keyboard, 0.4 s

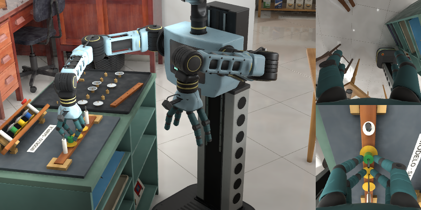R -348 885 1603, 0 100 1, -98 0 21, 18, tips 19 -17 132, 19 18 131, -19 12 130, -19 -12 130. L 69 671 1222, 0 100 0, -67 0 74, 112, tips 19 66 131, 19 -66 131, -19 -66 131, -19 66 131. Base. Camera 947, -1 43 90, 100 2 0

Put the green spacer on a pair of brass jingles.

R> f1 z17 thumb 0 -9 0 index 0 8 0 middle 0 12 1 ring 0 -12 1
